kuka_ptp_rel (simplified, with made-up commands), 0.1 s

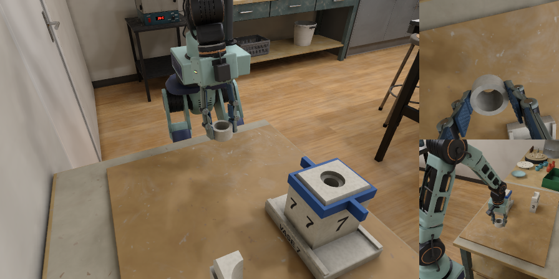R joints 23 19 10 122 3 29 -24, 468 -91 930, 20 3 -98, -12 99 1, 53. Torso joints 345. Base. Camera 1015 -287 1308, -78 23 -58, 31 95 -4

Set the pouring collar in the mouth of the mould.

PTP_REL {A1 -1.83, A2 0.80, A3 -0.22, A4 -3.80, A5 -0.75, A6 2.86, A7 2.20}
GRIP(43.5)
